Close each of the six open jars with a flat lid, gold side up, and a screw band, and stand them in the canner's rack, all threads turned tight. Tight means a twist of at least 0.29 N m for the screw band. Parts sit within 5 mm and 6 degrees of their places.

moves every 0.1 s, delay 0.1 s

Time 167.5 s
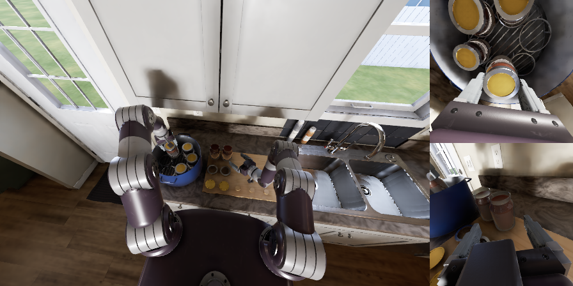C551 R534698382441526577579500561094e568615334 L430679392503599515411509455070e440573334

L502496510
L502496502
hold
hold
hold
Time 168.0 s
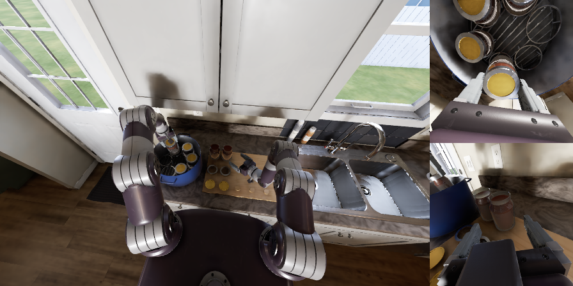C551 R533698382441526577579500561094e568615334 L429680398503599516411510455070e440577337

hold
R502499498 L502496498
R503499498
L502496498
hold
L501496499501500500500
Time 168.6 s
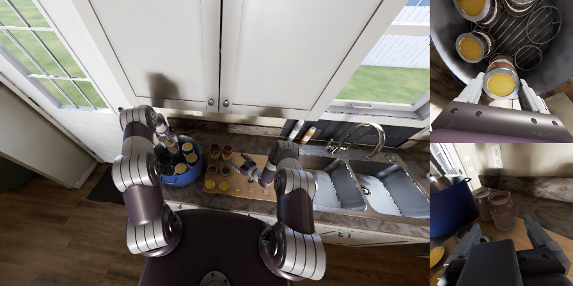C551 R534698382441526576579500561094e568615334 L430679398503599516411510455070e440576337

R499499500
R494503507 L501497499
R489506514 L502499500
R485508519 L502504501500500501500
R484509521 L502508502498500501500
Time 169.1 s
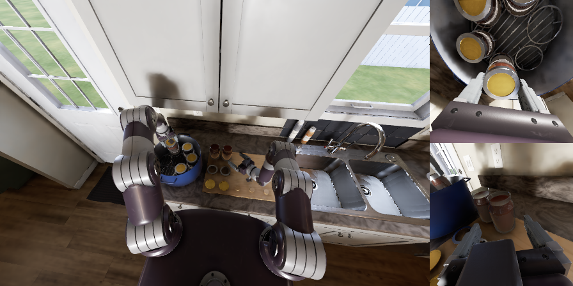C551 R531699386441526576579500561094e565617335 L430680398503599517411510455070e440577337

R486506520 L502511502497499500500
R488503516 L501512504496500500500
R489500513500500500500 L502516506493500501500
R491499510 L502517508492500502500
R496500506 L502514506494500501500
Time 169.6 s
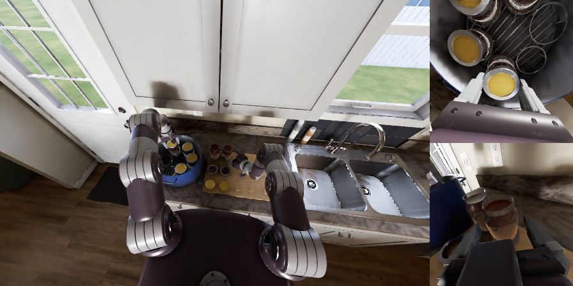C551 R523703396441526576579500561094e557621336 L431688401501600507411505454070e441587342

L502509503497500501500
R501498498 L502505500
L502503498500500500500
L501499498
hold
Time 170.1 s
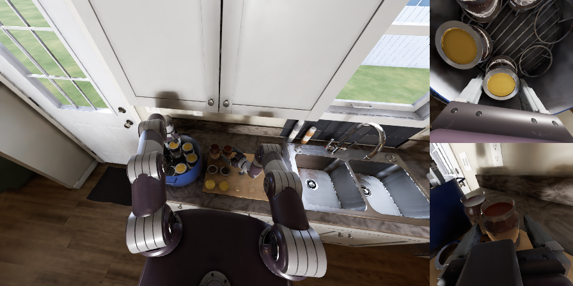C551 R522703398441526576579500561094e556622336 L431695403500600501411500454070e442598346

hold
R501499499500500500460 L501500498500500500511
R501499498500500500460
R500499498500500500462
R500499498
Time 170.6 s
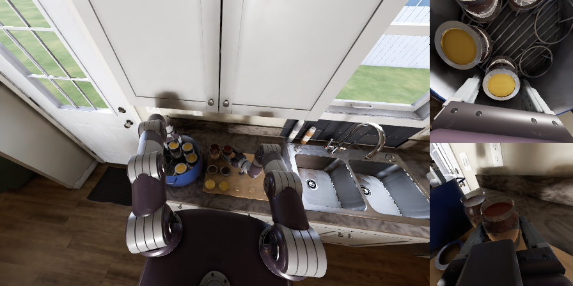C551 R522703398441526576579500561074e555622336 L431695403501600501411501454081e441598346

L500497498
L500488498505500500500
R500497498 L501479497509500499500
R500489498 L503474489509500499500
R502481496 L505474479506500499500
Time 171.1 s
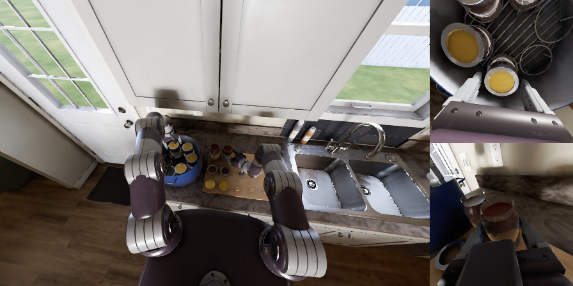C551 R522703398441526577579500561075e555622336 L431692403501600505411503454081e441591344

R507478486 L508477465501500500500
R512483473 L512482453496500500500
R516489466 L519485450494500500500
R518494462 L528487453494499501500
R519497461 L541491460495498501500
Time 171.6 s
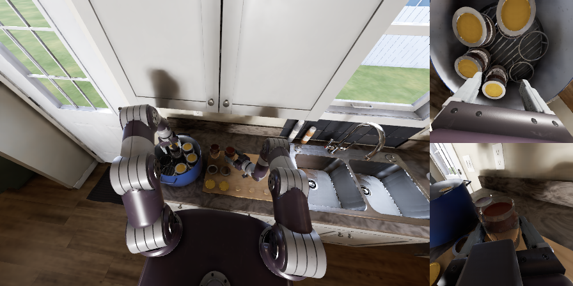C551 R526696388441527576579500561075e560613336 L436680384501600509411505454081e444571333

R519498460 L552495466497498500497
R518498461 L557498470498498499500
R517498461 L557499471498498499500
R518497460 L558499471498497499500
R518497460 L558498472498497499500
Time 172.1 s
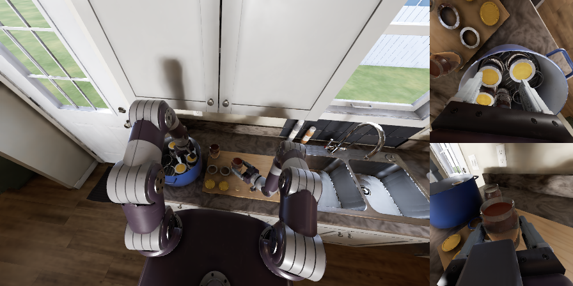C551 R536696366441527576579500561075e574613331 L462678366500600504413502451078e460562325

R517498459 L559498472498498499500
R516498461 L559499472498498499500
R513498468 L558499472498497499500
R508498478 L556500473498497499497
R503498488 L551510475
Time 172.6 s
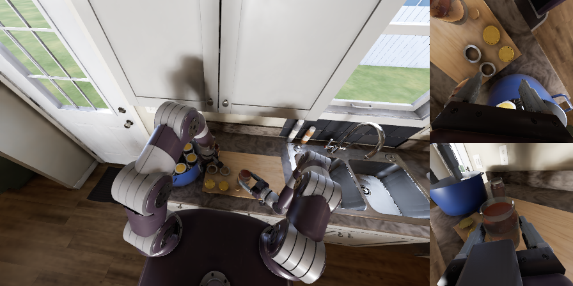C551 R545696346441527576579500561075e592617321 L493677352499600502416500446078e478560318

R500498496501500501500 L543523478499499499500
L528537485499499499500
L513547492
L506552496
L503549497
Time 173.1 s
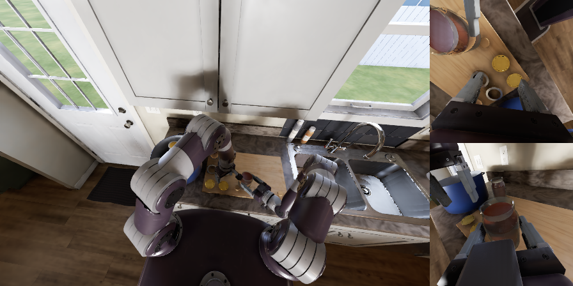C551 R546696344441527576579500561075e595617318 L513692343499600500417499444075e494572319

R499497498502500501500 L501539496
L501527497
L500513498
hold
L498500499
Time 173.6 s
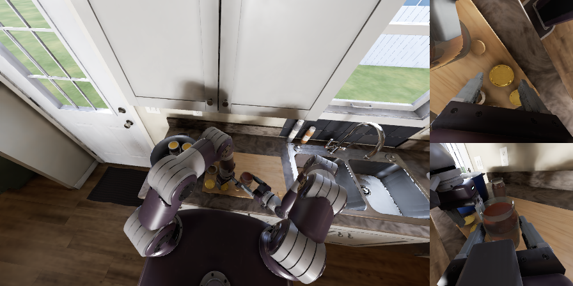C551 R546696343441526576579500561075e595618318 L514710342499600500417500444075e499587323

L499500499
hold
hold
R498498499 L498499499
L497500499
R498497499
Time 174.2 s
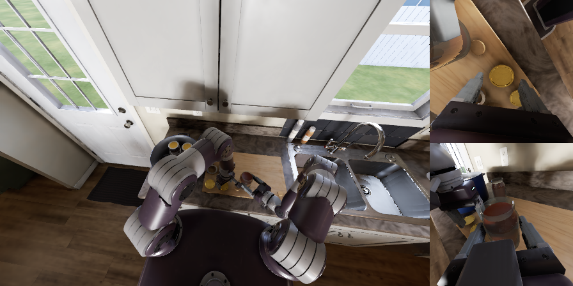C551 R546696344441525576579500561075e595618318 L514711342500600500417500444075e499587323

R498497499
hold
hold
L498505500
L498512500
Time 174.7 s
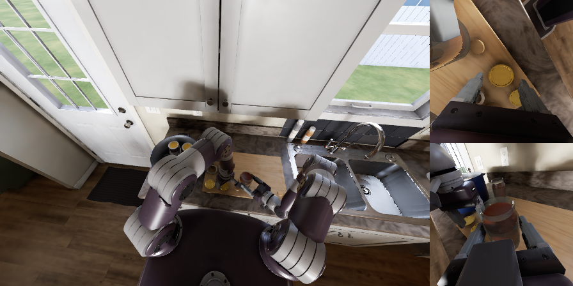C551 R545696344441525576579500561075e595618318 L514711342500600500417500444075e499587324

L498515500
L498515499
L498511499
L499506499500500499496
L499502499
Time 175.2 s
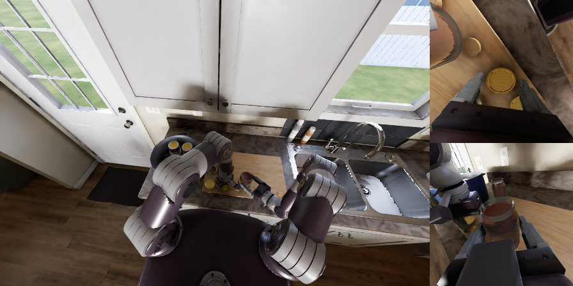C551 R545696344441526576579500561075e595618318 L513718342500600500417500444075e499594325

hold
hold
hold
hold
L499499499500500500479
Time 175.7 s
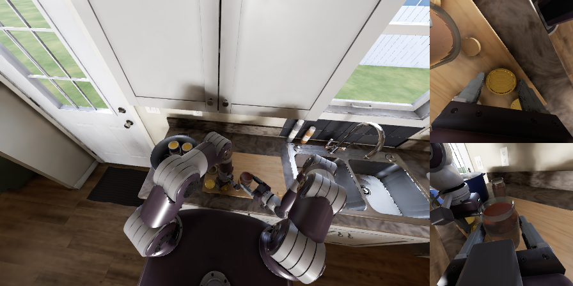C551 R545696344441525576579500561075e595618318 L513719342500600500417500444071e499595326

hold
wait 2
L499498499
L499489499
L498478499500498500500
L498467499500493500500
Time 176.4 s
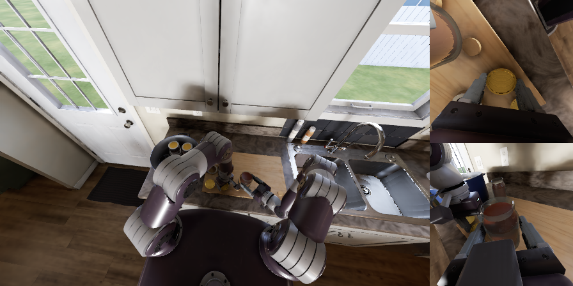C551 R545696344441525576579500561075e595618318 L513717342500600500417500444061e499593325

L499458498500487500500
L499452498500483500500
L500450499499481501500
L506452500499478501500
L514456500500475500500
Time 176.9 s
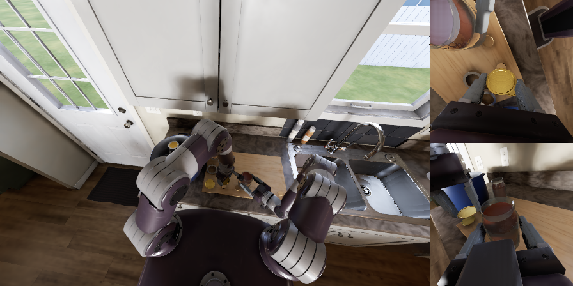C551 R545696344441525576579500561075e595618318 L513697342501600501431501428061e494573319

L527471499500473500500
L538486500499474500500
L535495501500480500500
L523498500500487499500
L511499499500493499500
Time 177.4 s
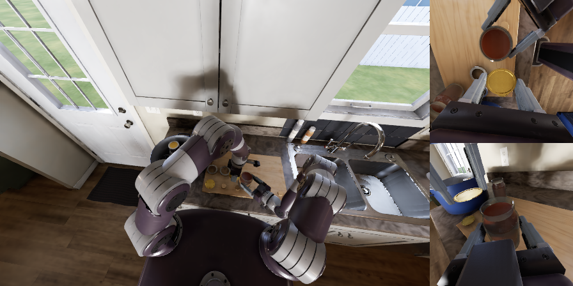C551 R545696344441525576579500561075e595618318 L528681343499600500473500404061e499568314

hold
hold
hold
hold
hold
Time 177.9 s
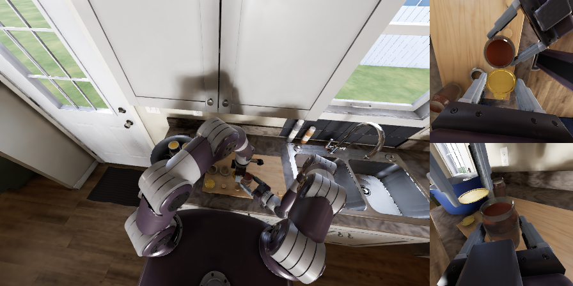C551 R545696344441526576579500561075e595618318 L531681343500600500479500402061e500569313

L508500500
L518500500
L524499500
L526500500501500499500
L520503500
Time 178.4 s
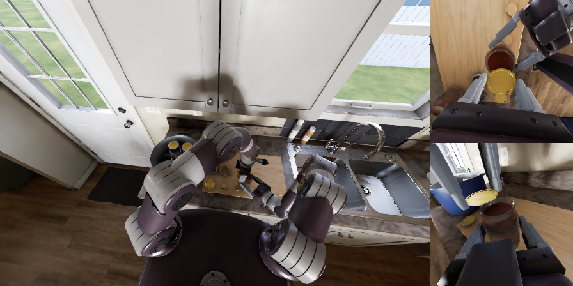C551 R545696344441526576579500561075e595618318 L538682343499600500479500402061e504571313

L511504500
L504504499
L500503499
hold
L498499499500500500514
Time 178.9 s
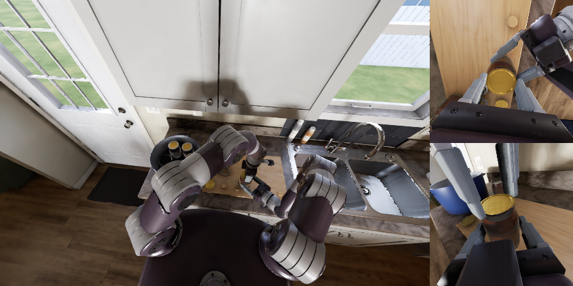C551 R545696344441526576579500561075e595618318 L545684343500600500479500402061e507575313

L499499499
L499499499
hold
L498498499
L494492502500498500500
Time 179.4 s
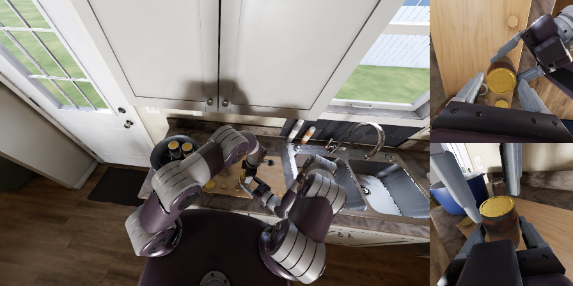C551 R545696344441525576579500561075e595618318 L545684343500600500479500402075e507576313

L489487507500496500500
L478490517500492499503
L467497526500488500504
L461500531500486500500
L460502532500485500500
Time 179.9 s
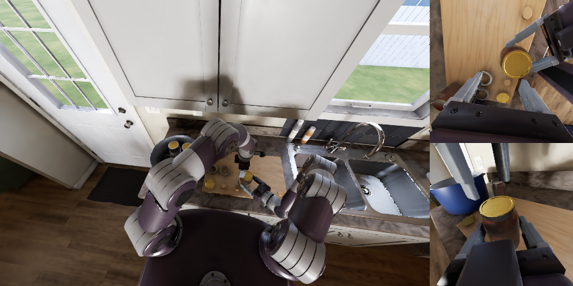C551 R545696344441525576579500561075e595618318 L534681353500600500493500400079e501573317

L463509530500485500500
L467519526501485501500
L477533517501488501500
L487543509501490500500
L493547504501492500500
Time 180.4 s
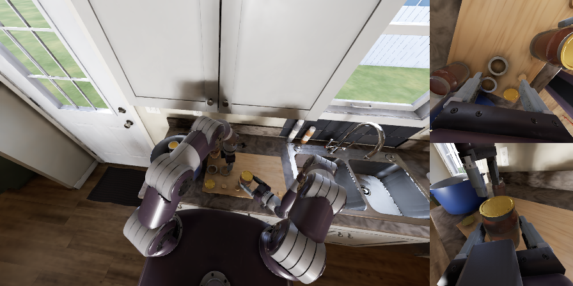C551 R546696344441526576579500561075e595618318 L518692366500600499519499402079e493579328

L495545502501493500500
L497535501501495500500
L498523500501497499500
L498511499
hold
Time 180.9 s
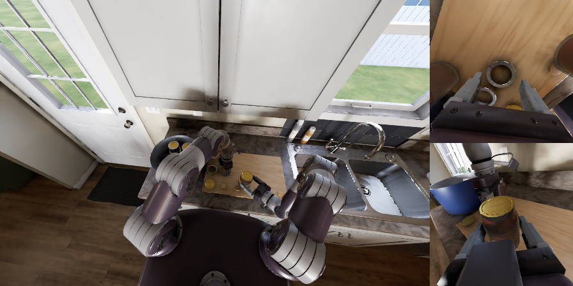C551 R545696343441526576579500561075e595618318 L517711368500600500529500404079e494596333

L499500498500500500500
hold
hold
L500506500
L501514500
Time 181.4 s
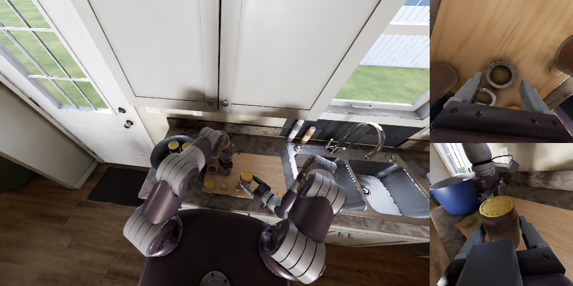C551 R545696344441525576579500561075e595618318 L517712368500600500529500404079e495597334

L501517500
L500517499
L499512499
L498507499
L498503499
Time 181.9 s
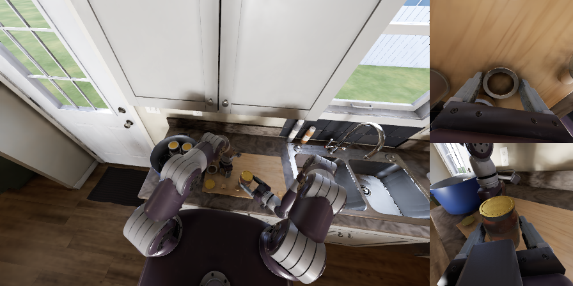C551 R545696343441526576579500561075e595618318 L517720368500600500529500404079e495605334

hold
hold
L499499499500500500497
hold
hold
L499498499501500500474
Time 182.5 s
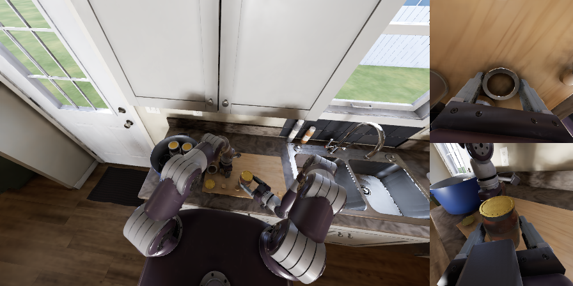C551 R545696344441525576579500561075e595618318 L517721368500600500529500404076e495606335

hold
L499497498
L499489498
L499478499
L499466499
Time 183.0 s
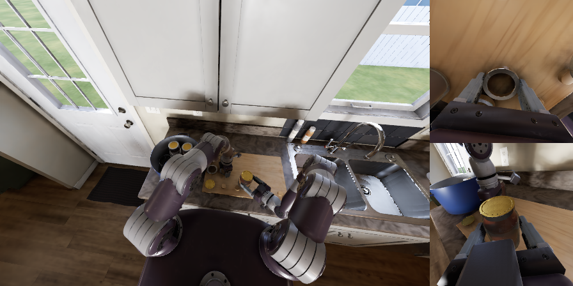C551 R545696343441525576579500561075e595618318 L517719368500600501529501404070e496604334

L498457499
L498451499
L499449498
L501449495
L504453491
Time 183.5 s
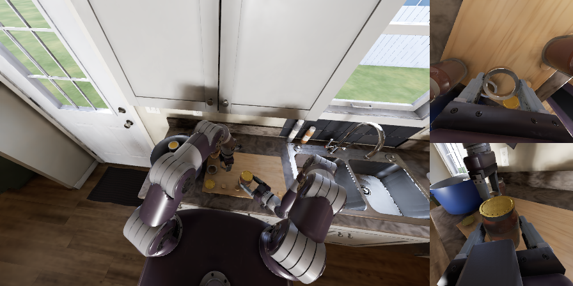C551 R545696344441525576579500561075e595618318 L517699368500600501529501404070e493584330

L512465478
L520479465
L524490458
L523497458
L518499467
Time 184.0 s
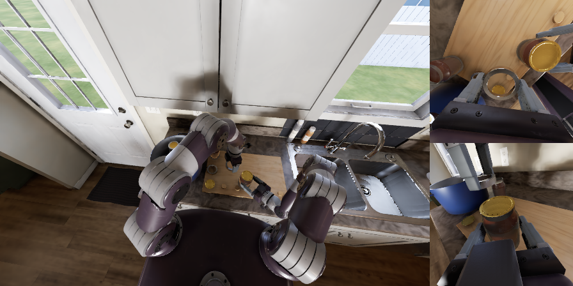C551 R545696344441525576579500561075e595618318 L524681357500600501529501404070e496570319

L511500478
L504500489
hold
L499499499
hold
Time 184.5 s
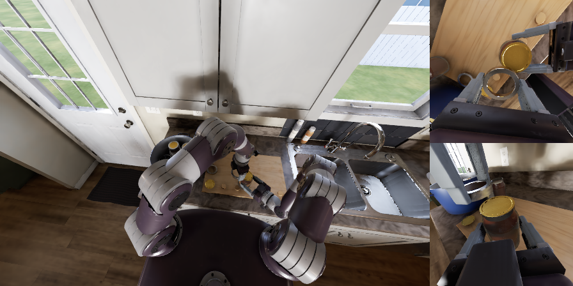C551 R545696344441525576579500561075e595618318 L531681345500600501529501404070e499569314

L501499498
L509499497
L519500497
L526500497
L529501497500500499500
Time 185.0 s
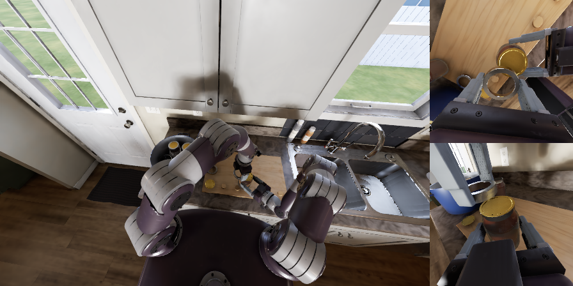C551 R545696344441526576579500561075e595618318 L534681345499600500529501404070e502570314

L520504496
L509507497
L501508498
L499507499
L498507499
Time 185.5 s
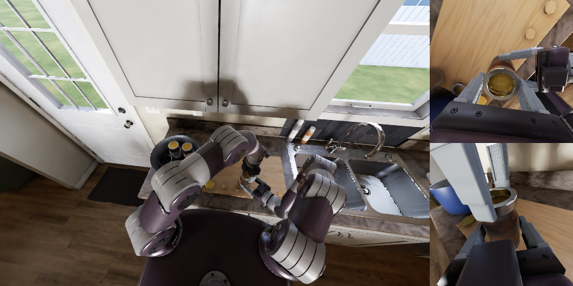C551 R545696344441525576579500561075e595618318 L545684343500600500529500404070e507576313

L498506499
hold
L499500499500500500500
L498500499
hold
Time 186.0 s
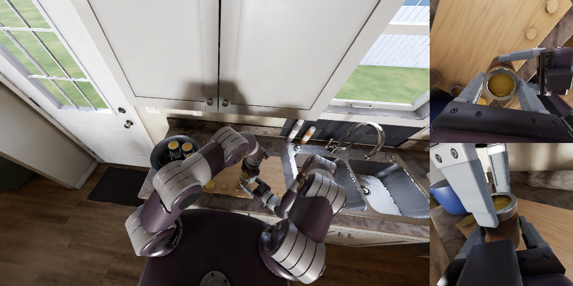C551 R545696344441526576579500561075e595618318 L545686343500600500529500404070e508577314

L498500499500502500500
L498501499500514500500
L498501499501529500500
L498501499501541500500
L498501499501548501500
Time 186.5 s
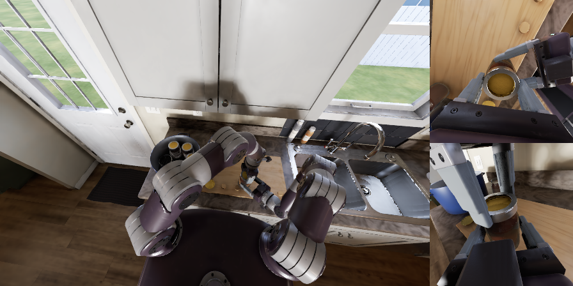C551 R545696344441526576579500561075e594618318 L545687343501600500500500400070e508577314

L498501499501551501500
L498501499501552500500
L498501499500553500500
L498501499501552500500
L498501500501552500500
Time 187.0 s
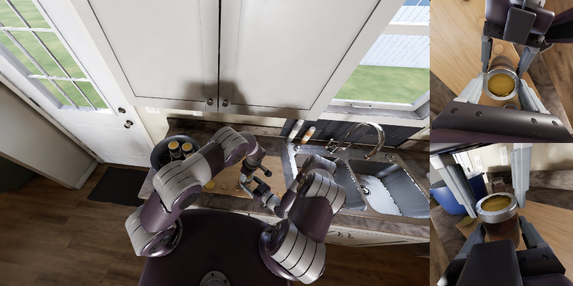C551 R545696344441526576579500561075e594618318 L545687343500600499418500443070e508577314

L498501500501552500500
L498500500501552500500
L498500500501553500500
L499501500501552500500
L499501500501552500500
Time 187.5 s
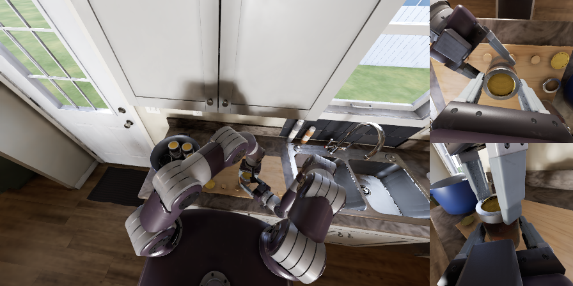C551 R545696344441526577579500561075e594618318 L544687343500600499407501537070e508577314

L499501500501552500500
L499501500501552500500
L499501500501552500500
L499501500501551500500
L499501500501552500500
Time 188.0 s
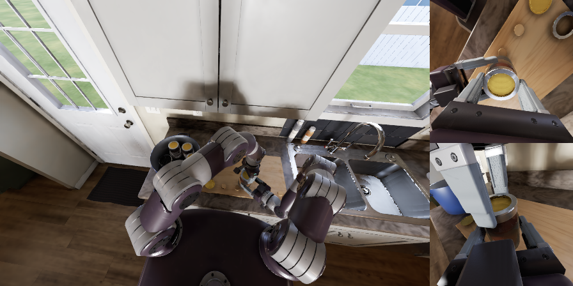C551 R546696344441526577579501561075e595618318 L544687343500600499479501598070e508578314

L499501499501552500500
L500501499501553500500
L500501499501553500500
L500501499501551499500
L499501499501552499500
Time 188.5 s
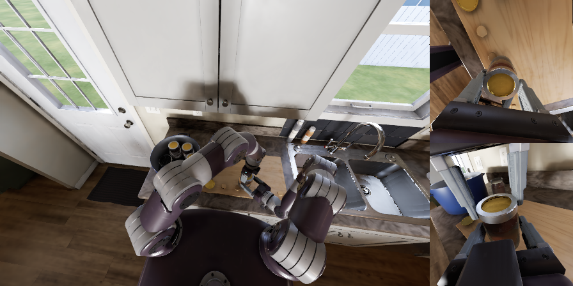C551 R546696344441525577579500561075e595618318 L544687344499600499570501572070e508578314

L499501499501552500500
L499501499501551500500
L500501499501552499500
L500501499500551499500
L499501499500543500500
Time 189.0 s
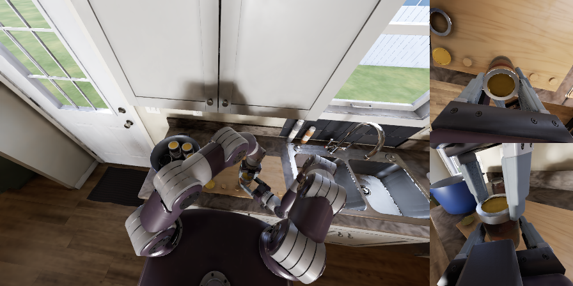C551 R545696344441526577579500561075e595618318 L545687344500600500599500483070e508578314

L499501499501532500500
L499501499501519499500
hold
hold
hold
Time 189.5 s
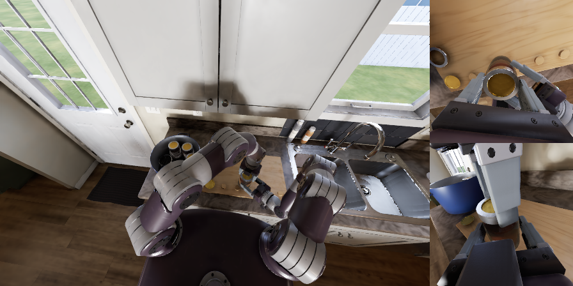C551 R545696344441526576579500561075e595618318 L545687344500600500584500446070e508578314

L499501499501500500510
hold
hold
hold
L498498499500493499500
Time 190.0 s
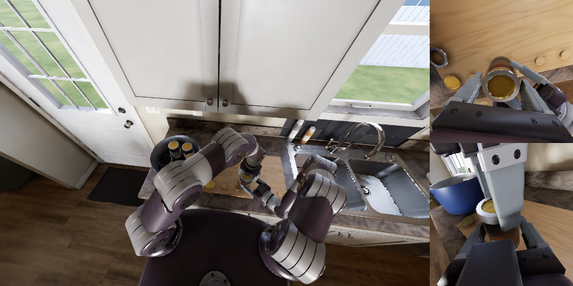C551 R545696344441525576579500561075e595618318 L545688344500600500584500446080e508579314

L498498499500479499500
L498499498500466500500
L499499498500457500500
L499499499500453500500
L499499499500451500500
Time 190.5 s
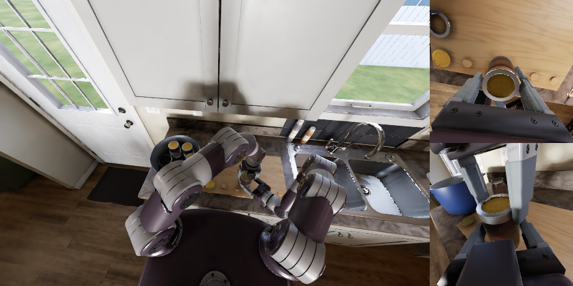C551 R545696344441525576579500561075e595618318 L545688344500600500600500499080e508578314

L498498499500451499500
L498498499500450499500
L498499498500450500500
L499499498500451500500
L499499499500451500500
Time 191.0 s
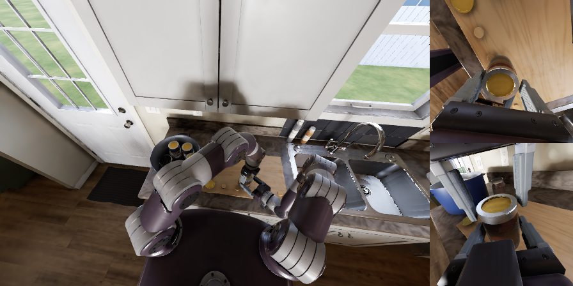C551 R545696344441526576579500561075e595618318 L545688344500600500560500580080e508578314

L499499499500450500500
L499499499500451500500
L499498499500451499500
L498498498500455499500
L498499498500462500500
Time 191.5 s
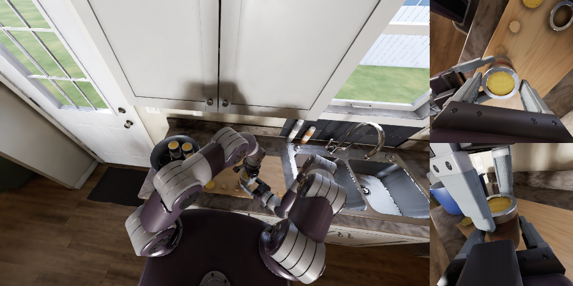C551 R545696344441526576579500561075e595618318 L545687344500600500471500596080e508578314

L499499499500475500497
hold
L498499499500498500473
hold
hold
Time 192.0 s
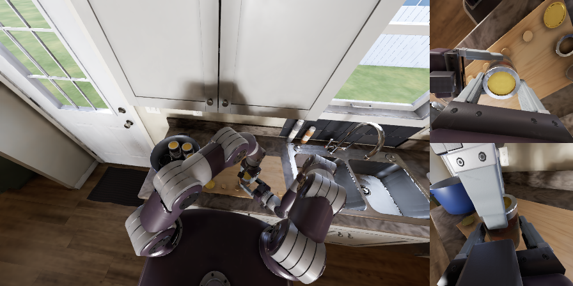C551 R545696344441526576579500561075e595618318 L545687344500600500443500582071e508578314

hold
L499499499500508500500
L499499499500521500500
L498499499500535500500
L498499499501545500500
L498499499501549500500
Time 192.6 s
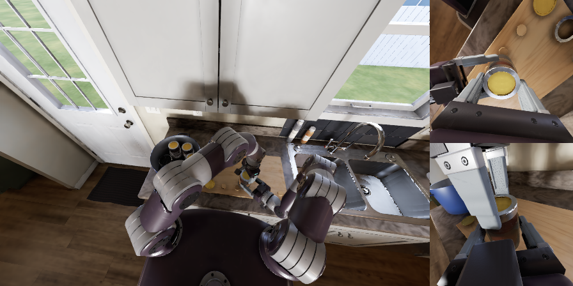C551 R545696344441526576579500561075e594618318 L545687344500600499471501596071e508578314

L498499499501551501500
L498499499501552501500
L499499500501552501500
L499499500501551500500
L498499500500552500500
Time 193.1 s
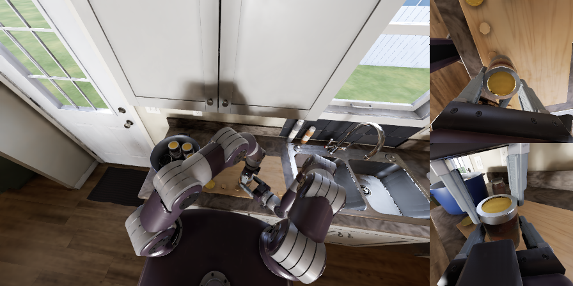C551 R545696344441526576579500561075e595618318 L545688343500600500562500579071e508578314

L498499500501549500500
L499499500501544500500
L499499500501537501500
L499499500501529500500
L499499500501524500500
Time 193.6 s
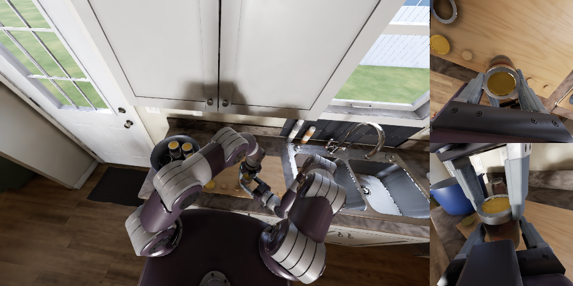C551 R545696344441525577579501561075e595618318 L545688343500600500600500505071e508578314

L499499500501522500500
L499499500501520501500
L498499499500518500500
L498499498500513500500
L498499499
